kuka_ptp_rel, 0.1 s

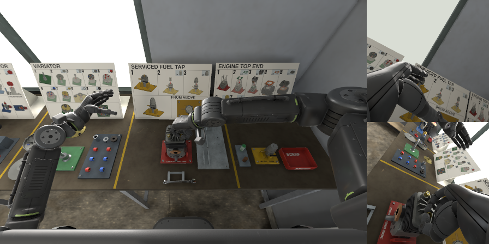R joints 82 35 -103 115 61 -42 25, 427 10 185, 0 0 -100, 42 91 0, 0, tips 15 30 90, 17 47 93, 5 37 59, -8 34 54, -17 34 48. L joints -7 34 14 116 85 -37 31, 503 256 299, 38 -90 -22, -92 -35 -17, 81, tips 13 10 103, 18 -89 104, 3 -89 105, -11 -90 102, -24 -88 86. Torso joints 814. Base. Head 0 53. Camera 125 2 677, 60 0 -80, 0 -100 0

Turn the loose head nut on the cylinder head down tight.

R: PTP_REL {A1 0.00, A2 0.02, A3 0.01, A4 0.09, A5 -0.08, A6 -0.04, A7 0.08}
L: PTP_REL {A1 -0.07, A2 0.00, A3 0.06, A4 0.07, A5 0.02, A6 0.00, A7 0.00}
